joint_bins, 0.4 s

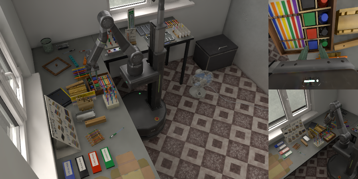R joints 5 36 111 0 32 -90, 419 -97 76, 0 0 -100, 100 -9 0, 38. Torso joints 415. Base. Camera 735 1463 1514, -28 -63 -72, -90 43 -2

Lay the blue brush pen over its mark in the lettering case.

145 127 114 127 144 167 80 128 128 128 128
